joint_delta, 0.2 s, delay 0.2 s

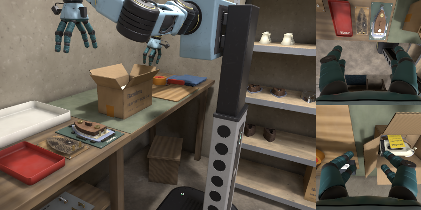R joints 89 51 -93 129 76 -85 -12, 401 -140 246, 20 1 -98, -1 100 0, 64, tips 18 -40 131, 19 40 131, -19 40 131, -19 -40 131. L joints -60 80 85 112 97 -115 107, 331 466 381, 0 -3 -100, 5 -100 3, 112, tips 19 66 131, 19 -66 131, -19 -66 131, -19 66 131. Torso joints 797. Base. Camera -309 1059 472, 45 -83 -33, -87 -49 3

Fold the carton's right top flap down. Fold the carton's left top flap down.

R506500494500502503501501t500500500i500500500m500500500r500500500 L679451286476481525550500 B500500500
